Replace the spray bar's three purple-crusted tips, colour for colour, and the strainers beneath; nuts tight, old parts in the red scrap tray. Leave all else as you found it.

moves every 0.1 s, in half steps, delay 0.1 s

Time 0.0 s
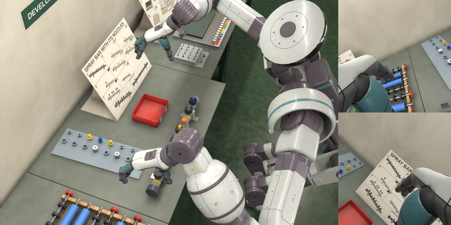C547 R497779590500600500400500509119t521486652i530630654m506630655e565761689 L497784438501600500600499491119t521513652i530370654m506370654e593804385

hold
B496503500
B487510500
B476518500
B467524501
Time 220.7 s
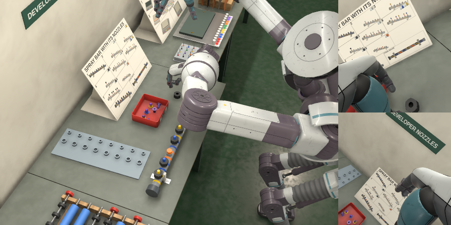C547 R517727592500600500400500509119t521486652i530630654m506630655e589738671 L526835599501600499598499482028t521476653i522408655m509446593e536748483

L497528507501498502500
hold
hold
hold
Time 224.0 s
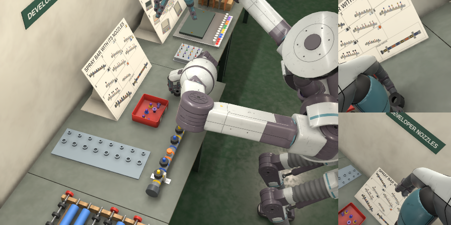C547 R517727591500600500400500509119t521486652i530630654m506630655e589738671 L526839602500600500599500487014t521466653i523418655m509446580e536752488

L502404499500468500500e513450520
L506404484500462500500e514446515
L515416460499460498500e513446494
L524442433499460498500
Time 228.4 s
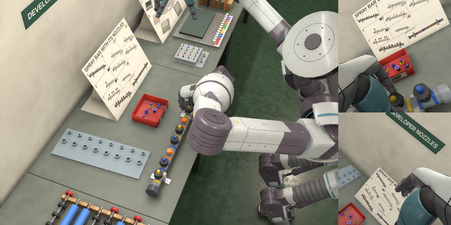C547 R517727592500600500400500509119t521486652i530630654m506630655e589738671 L538829560500600500599500483017t523469653i523416655m509445579e543735448

Lt499505500i499495500m500500501
Lt499509500i499491500m500501507
Li499494500m500502509
Lt500503500m500501509
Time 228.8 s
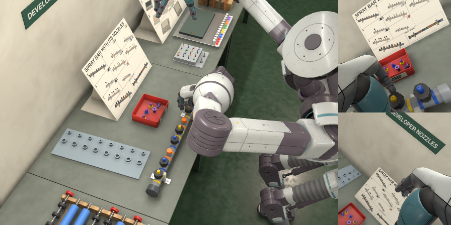C547 R517727592500600500400500509119t521486652i530630654m506630655e589738671 L538829560500600500599500483028t522476653i522409655m509446585e543735448

Lt500499500m499499507
hold
hold
L500496500m500500501
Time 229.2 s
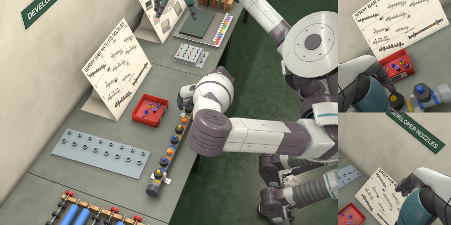C547 R517727592500600500400500509119t521486652i530630654m506630655e589738671 L538828560500600500598500483028t522475653i522408655m508446592e543735448

Lm500500501
L498498501
hold
L500500500
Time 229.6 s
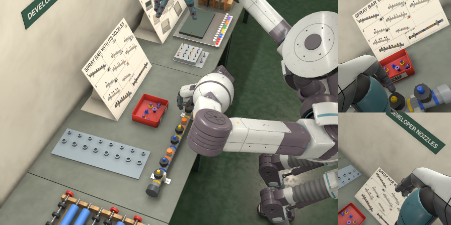C547 R517727592500600500400500509119t521486652i530630654m506630655e589738671 L538828560500600500598500483027t522475653i522408655m508446592e543735448

hold
L492498503
L480496510
L473496503500498500500e502496499
L473498484e507496481
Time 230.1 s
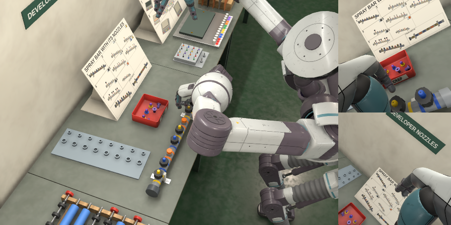C547 R517727592500600500400500509119t521486652i530630654m506630655e589738671 L535827561500600500599500483032t522480653i522408655m508446592e543735448

L467500474500496500500e508500471
L460502478t498491500
L457502496500496500500t499487499
L460502516500496500500t502485499
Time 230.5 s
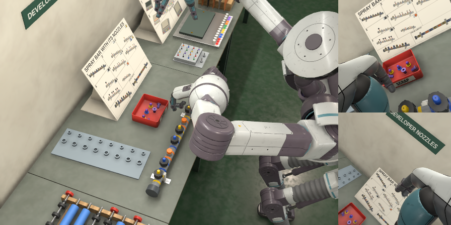C547 R517727591500600500400500509119t521486652i530630654m506630655e589738671 L528828557501600500599499485034t516481653i522408655m508446592e544736444

L474500533500496500500t505487499
L494500539500496500500t506494500e490496544
L513500539501496502500t509498501
L530502528501496502500t507503501
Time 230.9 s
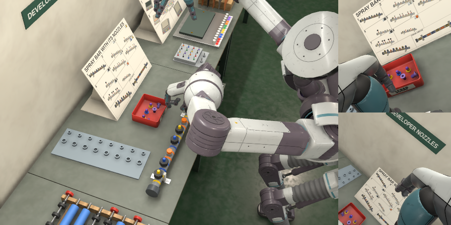C547 R517727592500600500400500509119t521486652i530630654m506630655e589738671 L526828564501600500599499487019t520466652i522408655m508446592e542735451

L538502511500496500500t505506501
L541504493500496500500t502510501
L534504476498496501500t498513501e504492491
L520504461498496501500t494514501e508490476
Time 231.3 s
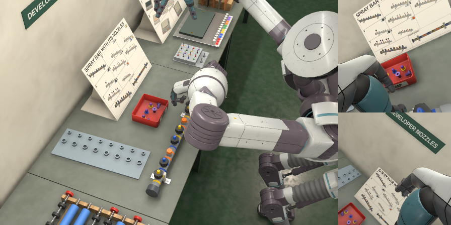C547 R517727592500600500400500509119t521486652i530630654m506630655e589738671 L533828565500600500600500490021t532469652i522408655m508446592e542735453

L503504456t490512501
L482502457500498500500t489505501
L466502469500496500500t488497500
L458504489t490491499
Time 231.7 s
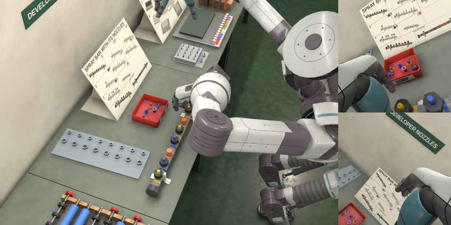C547 R517727591500600500400500509119t521486652i530630654m506630655e589738671 L531828557500600500600500493040t521488654i522408655m508446592e544735446

L461504510500498500500t495487499e498502511
L471502525500496500500t501487499
L487498536t505489500
L506500539500496500500t507494500
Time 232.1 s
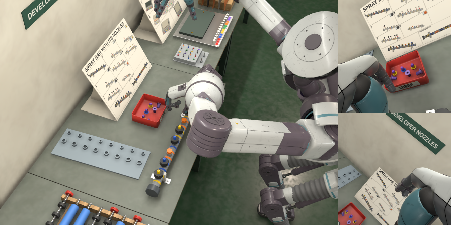C547 R517727591500600500400500509119t521486652i530630654m506630655e589738671 L525828561501600500600499495023t512471652i522408655m508446592e543736449

L523502533t510500501
L536502520500496500500t509505501e496492531
L543504501500496500500t507510502
L541504483498496501500t503514503
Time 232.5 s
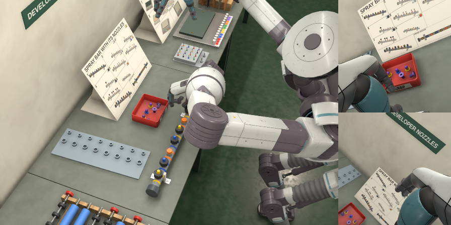C547 R517727592500600500400500509119t521486652i530630654m506630655e589738671 L530828566501600500600499497015t527462651i522408655m508446592e542735456

L530506465498496501500t497517503
L512506455500496500500t491517502
L490506454t489511501e510498460
L472502463500498500500t488501499
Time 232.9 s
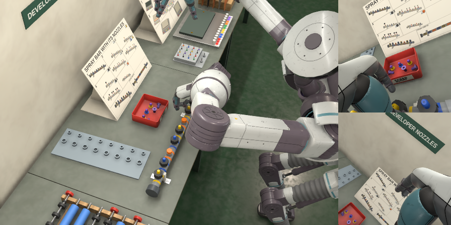C547 R517727592500600500400500509119t521486652i530630654m506630655e589738671 L533829559500600500600500500039t527487654i522408655m508446592e543735450

L462500481498496501500t490493499
L459502502t493488499
L466502521500496500500t498487499
L479500534t504487500
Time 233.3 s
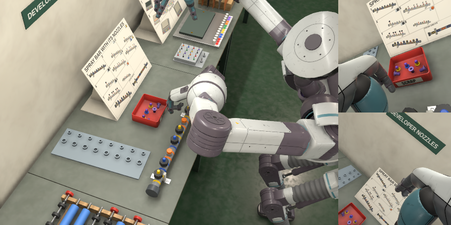C547 R517727591500600500400500509119t521486652i530630654m506630655e589738671 L526829557500600500600500502032t512480653i522408655m508446592e543736449

L499500539500496500500t507492500e491496541
L519502538500496500500t512496501
L533504526500494500500t512503502
L544506510t510510502
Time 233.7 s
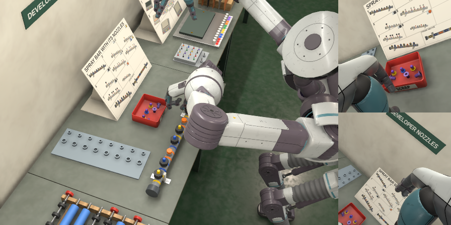C547 R517727592500600500400500509119t521486652i530630654m506630655e589738671 L527829564501600500600499505013t521461651i522408655m508446592e541736457

L543506489500496500500t505516503
L536506470498496501500t499519503e503494486
L532508468t494517502e505490485
L533508481t491512501
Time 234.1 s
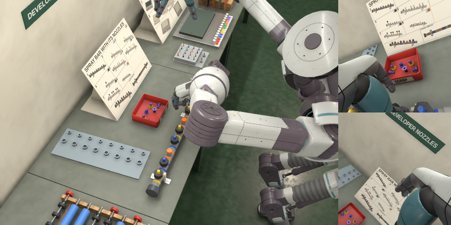C547 R517727592500600500400500509119t521486652i530630654m506630655e589738671 L535829561500600500600500507032t530479654i522408655m508446592e542735456

L527506495500500500500t490504500
Lt494497500
Lt497493499
hold
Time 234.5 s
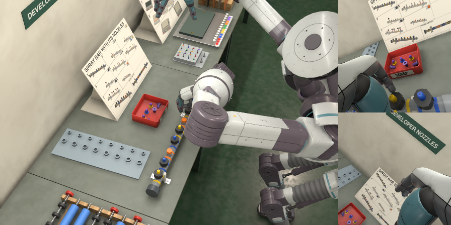C547 R517727592500600500400500509119t521486652i530630654m506630655e589738671 L538830560500600500600500508032t521480654i522408655m508446592e541735456

Lt501496500
L500500500500494500500t500497500i500502500
L500500500500482500500t500498500i500504500
L501500502500474500500t501490498i502513498m500500498
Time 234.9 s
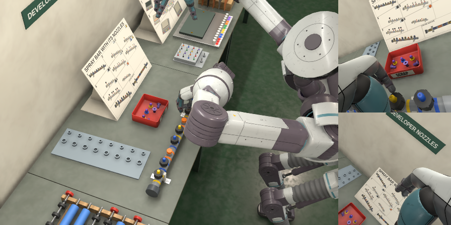C547 R517727591500600500400500509119t521486652i530630654m506630655e589738671 L538830560500600500599500513027t521475653i522410655m508446592e541735458

L501500502500472500500t500499500i500502500m500500501e496498535
L500500500499464498500i500497500m500500501
L500500500499452498500
L500502500498456501500t500501500
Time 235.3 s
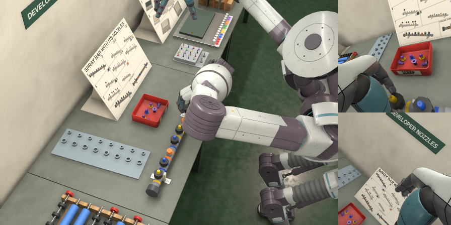C547 R517727591500600500400500509119t521486652i530630654m506630655e589738671 L538830560501600501592499540024t521473653i522411655m508446593e540736466

L501502502498478501500e497500525
Lt500499500
hold
hold
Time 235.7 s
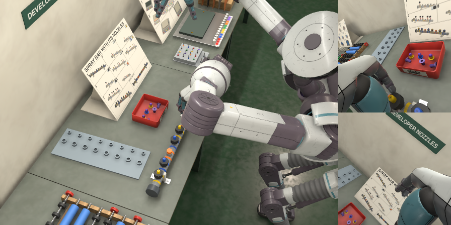C547 R517727592500600500400500509119t521486652i530630654m506630655e589738671 L538830561500600500587500549024t521473653i522411655m508446593e539736469

L500500500t500497500i500503500
Lt500495500i500505500
Lt500495500
Lt500496500i500505500
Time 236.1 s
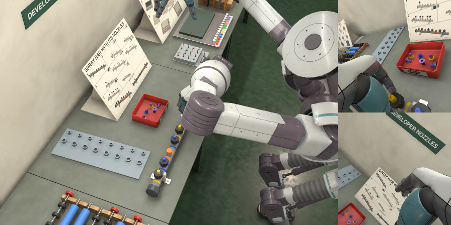C547 R517727592500600500400500509119t521486652i530630654m506630655e589738671 L538830561500600500587500548018t521469653i523415655m508446593e539736469

Lt500501500i500505500
Li501505500
Lt500491498i501508498m500500499
Lt501480495i502516495m500501496
Lt501483496i502513496
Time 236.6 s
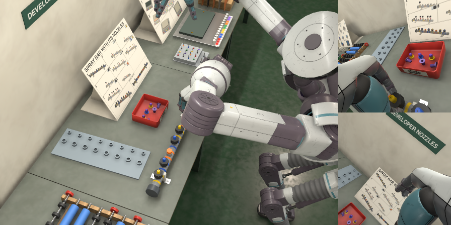C547 R517727591500600500400500509119t521486652i530630654m506630655e589738671 L538830560500600500587500549015t522468653i523419654m508446591e539736469

Lt501483496i502514496m500500496
L500498500500514500500t502481495i503517495m500500496
L500498500500542500500t502479494i503519494m500500496
L500498500500564500500t502477493i503522493m500500496e510492437
